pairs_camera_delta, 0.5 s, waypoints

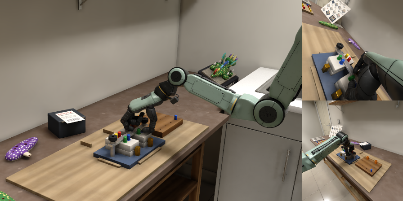R -51 119 1467, -13 93 33, -99 -13 -3, 16, tips 22 31 128, 23 81 130, 8 52 90, -13 49 79. Base. Camera 1477, 5 -94 -33

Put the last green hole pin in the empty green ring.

position x=+11 y=-27 z=+6 rotation rx=-0.1 ry=+1.8 rz=+0.8 grip=+1 thumb thumb_x=+0 thumb_y=+0 thumb_z=+0 index index_x=+0 index_y=+1 index_z=+0 middle middle_x=+0 middle_y=+0 middle_z=-1 ring ring_x=+0 ring_y=-1 ring_z=-1 | base forward=+0 left=+0 turn_left=+0.0
